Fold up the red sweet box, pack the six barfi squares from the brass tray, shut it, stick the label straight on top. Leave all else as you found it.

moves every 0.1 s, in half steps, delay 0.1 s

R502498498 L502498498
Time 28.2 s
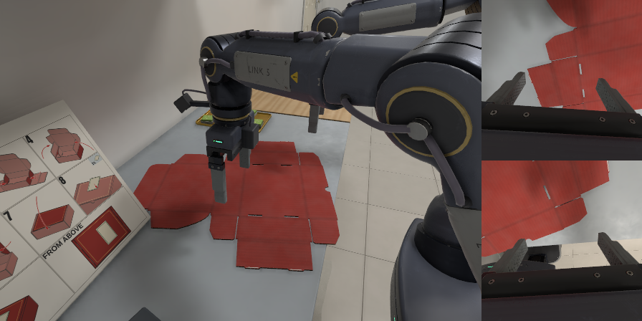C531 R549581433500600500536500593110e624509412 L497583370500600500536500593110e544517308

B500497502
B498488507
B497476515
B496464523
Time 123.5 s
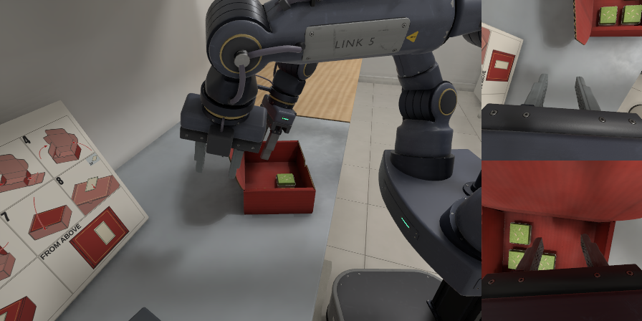C531 R512593423467594493475498597058e591502466 L490566355482594530598521495042e579507343

R498502610504472494500
R498502608504472494500
R496500610502472496500
R496500612502472496500
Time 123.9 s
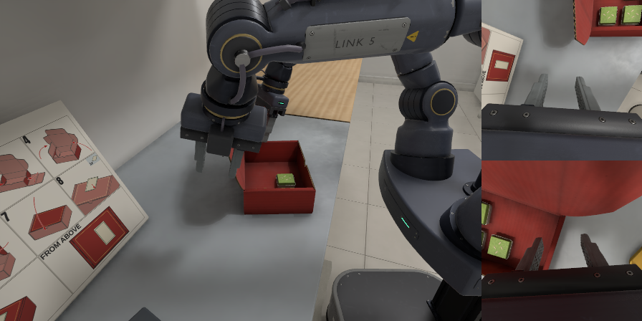C531 R511594446472596490456497590058e594504478 L490566355482594530598521495042e579507343

R496502610504472496500
R496502610504472496500
R496502612504470494500
R498502610504470494500
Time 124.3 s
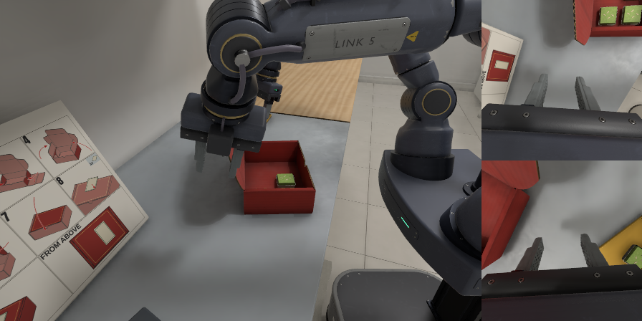C531 R510595469477596486439497579058e594507487 L490566355482594530598521495042e579507343

R498502612504472496500
R496500610502472496500e486534543
R496500612502472496500e480540543
R496502610504472496500e476542537
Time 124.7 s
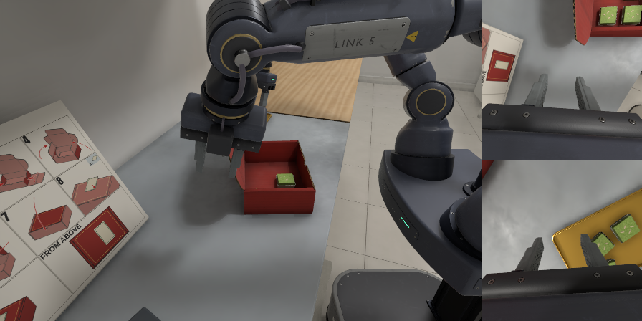C531 R509595492484597484424498565058e592514495 L490566355482594530598521495042e579507343

R498502612504472496500e472546535
R498504608504472494500e468552534
R497518588504478496500
R498532568504482498500
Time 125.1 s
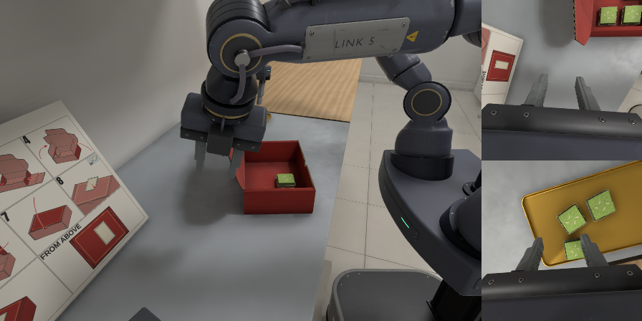C531 R508596514491598484413500548058e586523502 L490566355482594530598521495042e579507343

R500524534
R501508510
hold
R502498498500500500500
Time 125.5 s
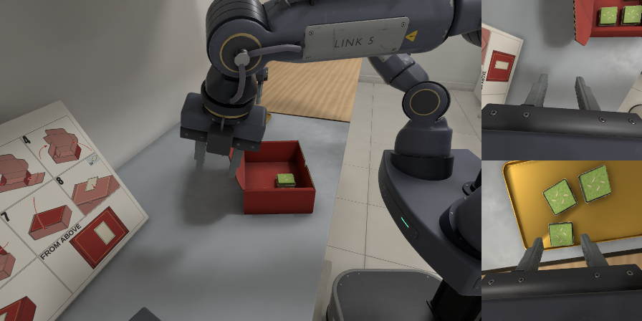C531 R508600521492598484410500543058e585527504 L490566355482594530598521495042e579507343

hold
hold
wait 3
R502496496
hold
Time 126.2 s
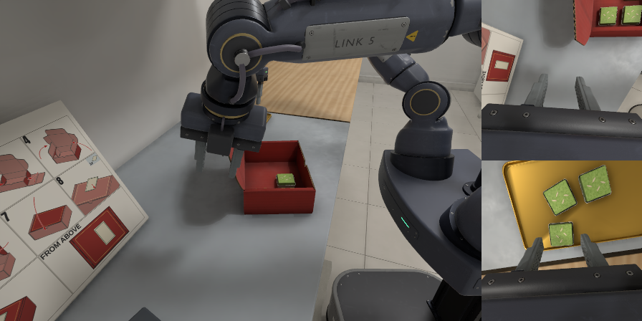C531 R508600521492598484410500543058e585527504 L490566355482594530598521495042e579507343

hold
hold
R502522498
R504546500
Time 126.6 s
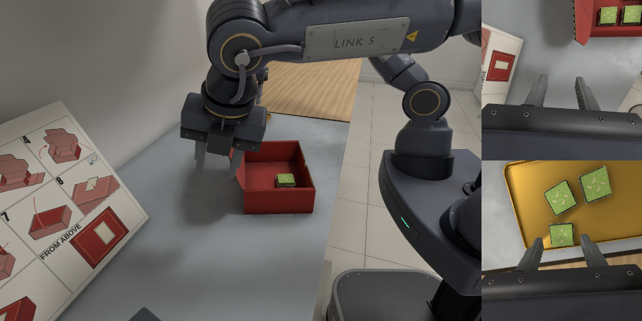C531 R507601521492598484410500543058e584527504 L490566355482594530598521495042e579507343

R506554500
R504540500
R502520498
R502506498
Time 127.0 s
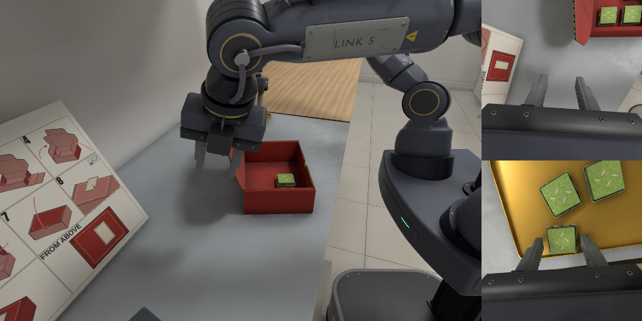C531 R508610521492598484410500543058e583529505 L490566355482594530598521495042e579507343

hold
R502498498500500500497
hold
hold
R502498500502500500497
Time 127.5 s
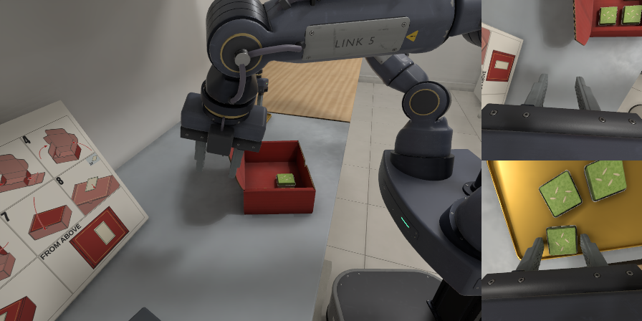C531 R508611521492598484410500543055e583530505 L490566355482594530598521495042e579507343

hold
R502498498500500500497
hold
R502498498500500500497
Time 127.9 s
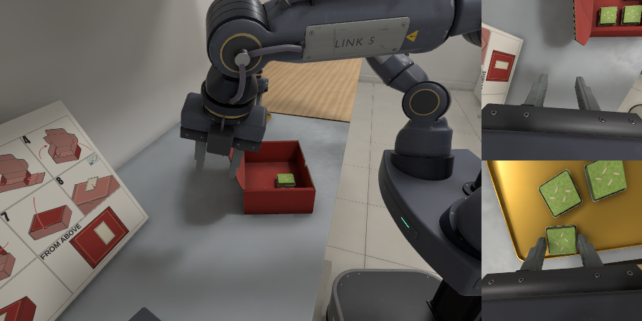C531 R508611521493598484410500543048e583529505 L490566355482594530598521495042e579507343

hold
R500498498500500500497
hold
R502498498500500500497
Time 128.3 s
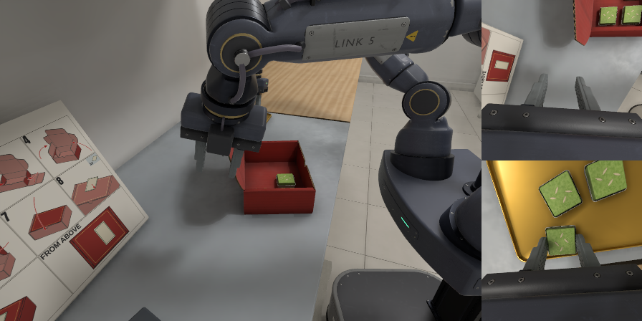C531 R508611521493598484410500543043e583530505 L490566355482594530598521495042e579507343

hold
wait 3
R502456494
R505418484500502500500
R512418455500512502500
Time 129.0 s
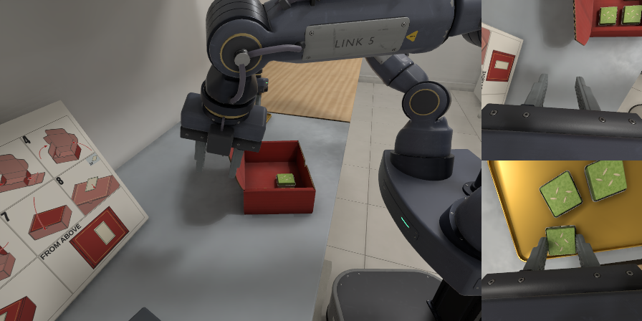C531 R508606520493598484410500543043e585526504 L490566355482594530598521495042e579507343

R524448423500524500500
R529472401500530500500
R530480395500530500500
R532484392500530500500
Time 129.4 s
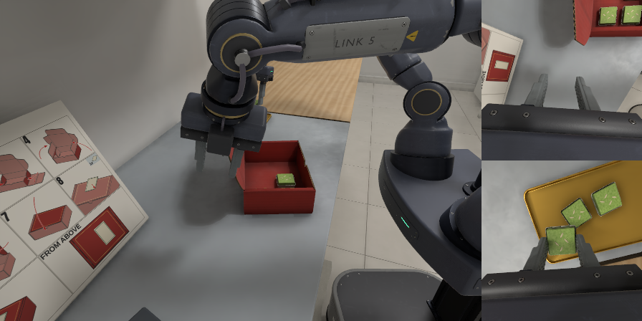C531 R512596504490598486418500558043e593514496 L490566355482594530598521495042e579507343

R532482388500532500500
R532482392500532500500
R532484392498532500500
R530484387498532500500
